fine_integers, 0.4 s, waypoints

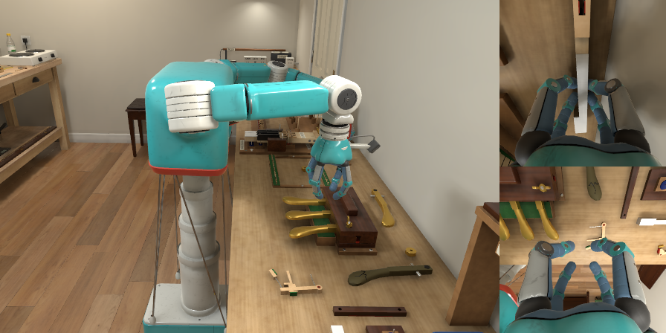R 363 -525 1069, -1 0 -100, -70 -71 0, 36, tips 0 -25 123, 25 0 123, 0 24 123, -24 0 123. L 637 368 869, 26 0 -97, 68 71 18, 17, tips 0 14 122, 17 0 123, 0 -16 123, -15 0 122. Base. Camera 181 -1276 1460, 1 91 -41, 100 0 2
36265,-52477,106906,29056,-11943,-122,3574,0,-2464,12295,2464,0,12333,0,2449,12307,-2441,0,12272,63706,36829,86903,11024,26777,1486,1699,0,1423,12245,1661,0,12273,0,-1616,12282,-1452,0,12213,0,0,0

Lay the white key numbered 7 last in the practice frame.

36260,-52484,106849,29030,-11971,-131,3516,0,-2392,12259,2469,0,12242,0,2459,12302,-2452,0,12267,63549,33946,87612,11020,26769,1494,199,0,586,11813,309,0,11553,0,-132,11521,-309,0,11612,-4,-2,4
